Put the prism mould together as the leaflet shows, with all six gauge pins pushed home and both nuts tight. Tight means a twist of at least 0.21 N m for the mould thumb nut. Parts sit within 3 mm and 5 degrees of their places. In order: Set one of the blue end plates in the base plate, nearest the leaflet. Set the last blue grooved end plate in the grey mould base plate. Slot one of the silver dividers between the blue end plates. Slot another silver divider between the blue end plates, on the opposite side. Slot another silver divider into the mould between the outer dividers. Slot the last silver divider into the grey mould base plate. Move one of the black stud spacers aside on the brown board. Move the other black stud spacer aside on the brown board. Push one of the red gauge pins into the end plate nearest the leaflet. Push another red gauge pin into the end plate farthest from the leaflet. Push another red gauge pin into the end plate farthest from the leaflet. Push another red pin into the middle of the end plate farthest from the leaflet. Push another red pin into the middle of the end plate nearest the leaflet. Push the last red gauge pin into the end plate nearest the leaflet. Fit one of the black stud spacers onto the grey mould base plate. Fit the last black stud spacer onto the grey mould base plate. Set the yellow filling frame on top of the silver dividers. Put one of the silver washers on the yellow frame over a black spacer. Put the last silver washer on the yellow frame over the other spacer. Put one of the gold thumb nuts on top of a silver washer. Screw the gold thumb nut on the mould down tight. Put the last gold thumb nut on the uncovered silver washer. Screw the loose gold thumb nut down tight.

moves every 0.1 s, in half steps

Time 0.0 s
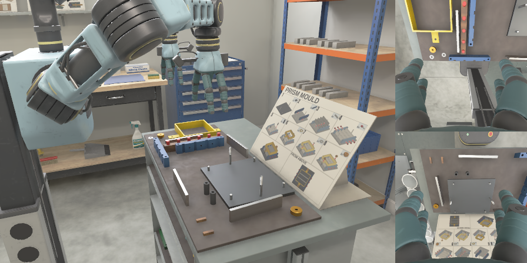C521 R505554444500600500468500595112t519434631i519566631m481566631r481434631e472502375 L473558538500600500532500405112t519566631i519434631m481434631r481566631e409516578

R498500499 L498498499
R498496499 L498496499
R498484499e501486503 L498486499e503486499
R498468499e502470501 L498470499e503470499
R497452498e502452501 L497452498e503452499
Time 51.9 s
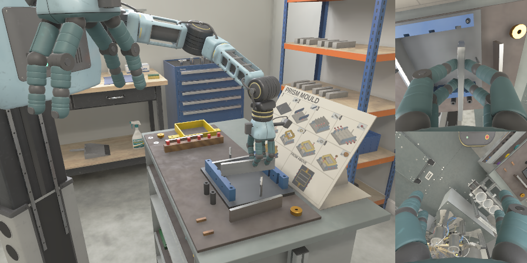C521 R467520340500600500546500589112t519434631i519566631m481566631r481434631e394470314 L544605453499600500522500402003t519510630i519490630m481490631r481510630e499518501

L533522499501476498500
hold
hold
hold
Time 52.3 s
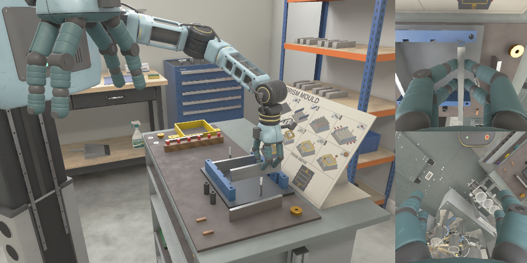C521 R467520340500600500546500589112t519434631i519566631m481566631r481434631e394470314 L548607453500600500532500405003t519510630i519490630m481490631r481510630e500520498

hold
hold
L502504497505500503500
L502508497510500506500
L502510497516500508500
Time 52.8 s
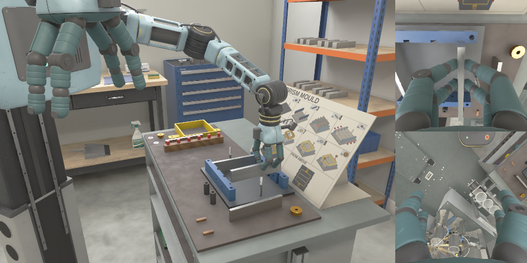C521 R467520340500600500546500589112t519434631i519566631m481566631r481434631e394470314 L549608453500600502532502405003t519510630i519490630m481490631r481510630e500520497

L501510494516500508500
L501508494513500506500
L500508496
hold
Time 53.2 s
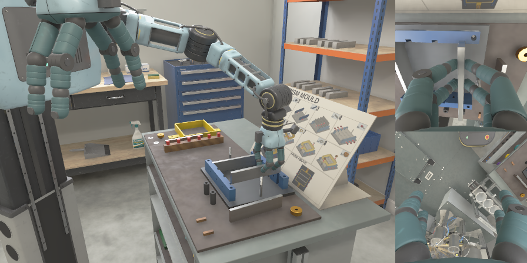C521 R467520340500600500546500589112t519434631i519566631m481566631r481434631e394470314 L549609453497599510532510406003t519510630i519490630m481490631r481510630e501521491

L499506497
hold
L500504496499500502500
L501502494
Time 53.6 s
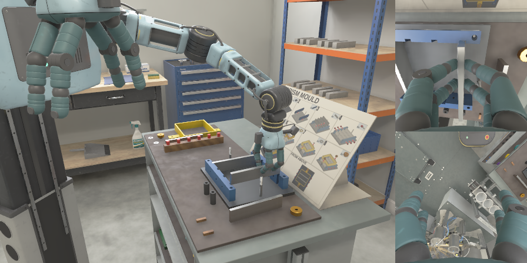C521 R467520340500600500546500589112t519434631i519566631m481566631r481434631e394470314 L548610453496599510532511406003t519510630i519490630m481490631r481510630e501522491

L501502494500500504500
L501502494
L501502494
L503502495497500501500
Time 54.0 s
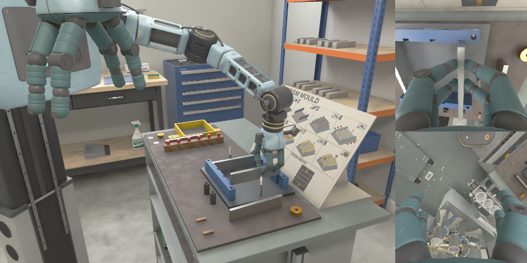C521 R467520340500600500546500589112t519434631i519566631m481566631r481434631e394470314 L548611453495599510532511406003t519510630i519490630m481490631r481510630e501522490

L502502497496500500500
L504502498494500499500
L501504498491500499500
L501508498491500499500
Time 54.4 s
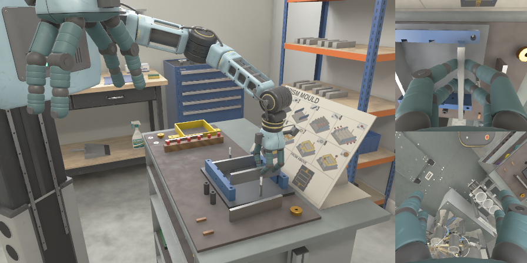C521 R467520340500600500546500589112t519434631i519566631m481566631r481434631e394470314 L548611453496600507532508405003t519510630i519490630m481490631r481510630e501522491

L500510500491500499500
L502512501491500499500
L500512500
L500514500496500500500
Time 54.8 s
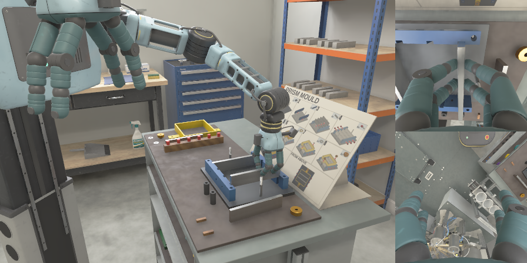C521 R467520340500600500546500589112t519434631i519566631m481566631r481434631e394470314 L548613453497600502532503405003t519510630i519490630m481490631r481510630e500523494

L501514498
L501516498
L501514498
L502514497
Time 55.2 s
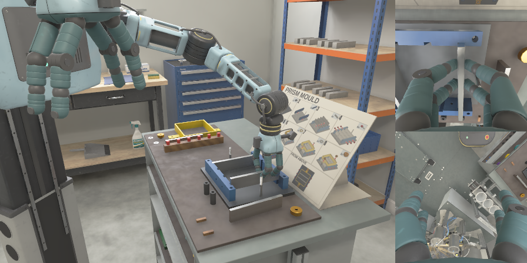C521 R467520340500600500546500589112t519434631i519566631m481566631r481434631e394470314 L548615453498600502532502405003t519510630i519490630m481490631r481510630e500524494

L502514497
L502516497
L502516497
L501516498t500479488i500535475
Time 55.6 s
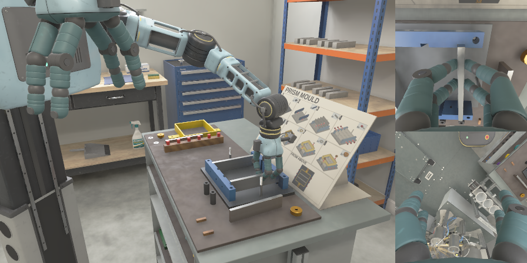C521 R467520340500600500546500589112t519434631i519566631m481566631r481434631e394470314 L548618453498600501532502405003t519510630i519490630m481490631r481510630e500525492

L501514498
L502514497
L502514497
hold
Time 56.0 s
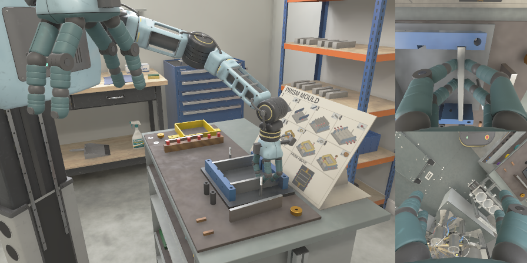C521 R467520340500600500546500589112t519434631i519566631m481566631r481434631e394470314 L548620454498600502532502405003t519510630i519490630m481490631r481510630e500527491

hold
L499504497
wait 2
L502504497500500500500t500485493i500526484m500527484r500474485
L502502497t500496498i500508496m500508496r500492496
L500496496t500501500i500499500m500499500r500501500
L500488496t500503500i500497500m500497500r500503500
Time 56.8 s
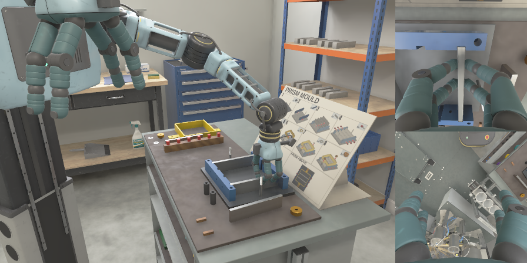C521 R466520340500600500546500589112t519434631i519566631m481566631r481434631e394470314 L548620453498600501532502405006t519511630i519489631m481489631r481511631e500527491

L500468496
L500446493
L495426474500498500500t500499500
L487420445500496500500t500500501i500498500m500498500r500502500
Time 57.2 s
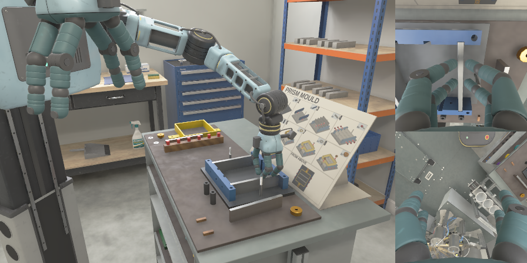C521 R467520340500600500546500589112t519434631i519566631m481566631r481434631e394470314 L548613453498600501532502405010t519513630i519487631m481487631r481513631e500523494

L476438405498494499500t500502501m500497500e509468496
L467468374499492497500i500498500r500502500
L463508369499492497500t500502500i500498500
L467538381499492497500r500501500
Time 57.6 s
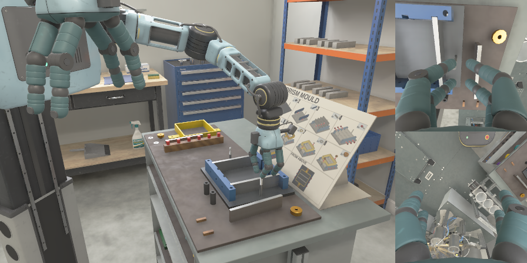C521 R467520340500600500546500589112t519434631i519566631m481566631r481434631e394470314 L543605436500600501536501407014t519515631i519485631m481484631r481515631e502520488

L479556419t500501500
L489560453
L498544480
hold
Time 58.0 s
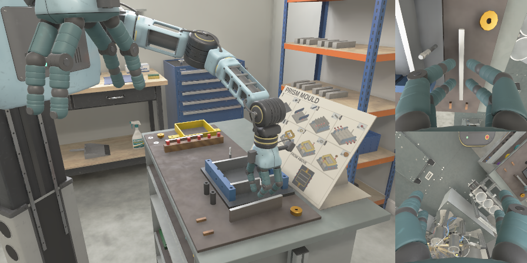C521 R467520340500600500546500589112t519434631i519566631m481566631r481434631e394470314 L540613426500600500538500407016t519516631i519484631m481484631r481516631e502525479

hold
L502506497
hold
hold
L502524497t500499500i500503499m500503499r500497499
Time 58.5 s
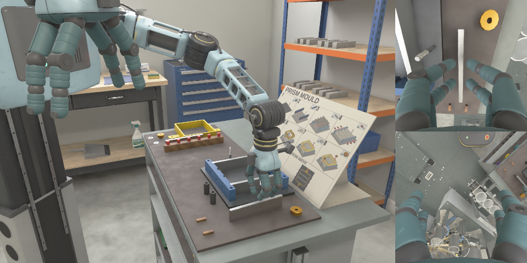C521 R466520340500600500546500589112t519434631i519566631m481566631r481434631e394470314 L540614426500600500538500407016t519516631i519484631m481484631r481516631e501526478

L502542497t500496498i500508497m500508497r500492497
L502554497t500499500i500502500m500502500r500498500
L504552498t500501501i500498501m500498501r500503501
L502540497
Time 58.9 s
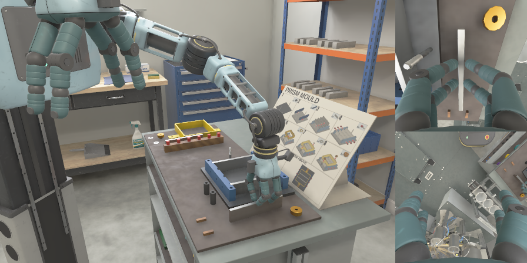C521 R467520340500600500546500589112t519434631i519566631m481566631r481434631e394470314 L540621426500600500538500407011t519514630i519487630m481487630r481513630e500529476

hold
hold
hold
hold
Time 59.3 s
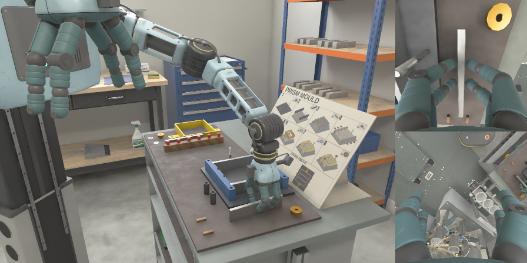C521 R467520340500600500546500589112t519434631i519566631m481566631r481434631e394470314 L540623426500600500538500407014t519515631i519485631m481485631r481516631e500531475

Lt500495500i500504500m500505500r500496500
hold
Lt500495500i500504500m500505500r500496500
Lt500499500i500504500m500501500r500496500
Lt500499499i500501500r500501500
Lt500489495i500514494m500515493r500486494
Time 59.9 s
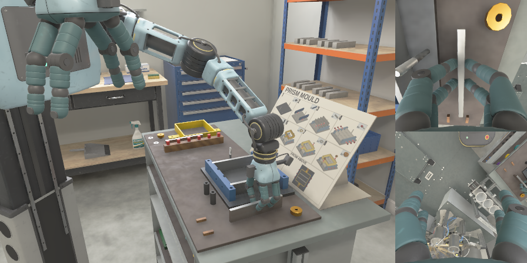C521 R467520340500600500546500589112t519434631i519566631m481566631r481434631e394470314 L540623426500600500538500407007t519512631i519488631m481488631r481512631e500531475

Lt500480489i500527484m500529483r500473484
Lt500474485i500535476m500536475r500465476
hold
Lt500476486i500534476r500467477
hold
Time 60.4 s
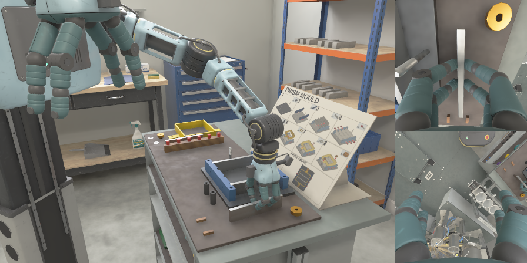C521 R467520340500600500546500589112t519434631i519566631m481566631r481434631e394470314 L540623426500600500538500407003t519509630i519490630m481490631r481510630e500531475

L504502498502498501500
L504500498
L504486498
L504468498500500500500
L503438502
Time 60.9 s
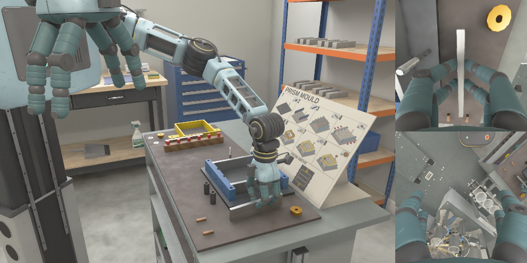C521 R467520340500600500546500589112t519434631i519566631m481566631r481434631e394470314 L540622427500600501538501408003t519509630i519490630m481490631r481510630e500530475

L503412511
L503386542500502500500
L502382577499504502500
L502408619501508503500
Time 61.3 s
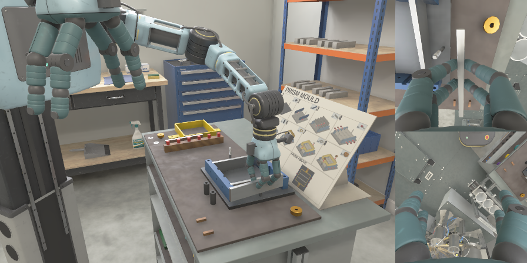C521 R467520340500600500546500589112t519434631i519566631m481566631r481434631e394470314 L540606432501600500537500407003t519509630i519490630m481490631r481510630e502521487

L501446646501508503500
L502488654501508503500
L502518642501508503500
L500540603
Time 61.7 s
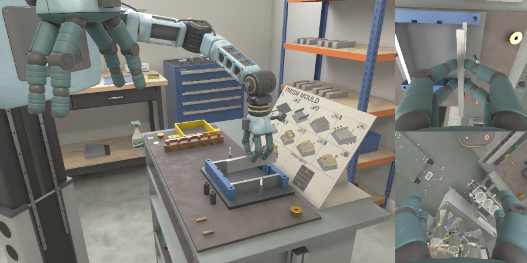C521 R467520341500600500546500589112t519434631i519566631m481566631r481434631e394470314 L540601455501600500533500406003t519509630i519490630m481490631r481510630e497516506

L499548563502504501500
L500538526
hold
L502508501
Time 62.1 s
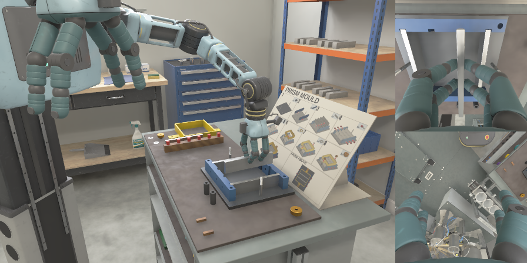C521 R467520340500600500546500589112t519434631i519566631m481566631r481434631e394470314 L540607463500600500532500405003t519509630i519490630m481490631r481510630e495517510

Lt500477487m500535475
hold
hold
L499502497497500501500
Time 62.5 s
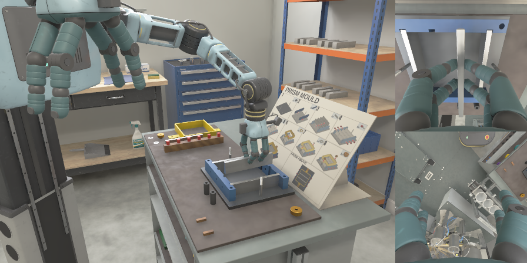C521 R467520340500600500546500589112t519434631i519566631m481566631r481434631e394470314 L540608464501600500532500405003t519509630i519490630m481490631r481510630e495518510

L498504499493500500500
L497508498488502500500
L496510500487502499500
L497510498487502499500
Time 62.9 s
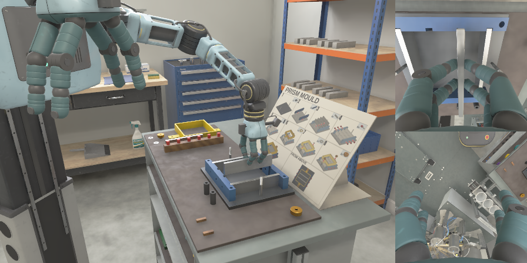C521 R467520340500600500546500589112t519434631i519566631m481566631r481434631e394470314 L540609464501600495531495405003t519509630i519490630m481490631r481510630e494518512

L498508499
L499506497
L501506498
hold
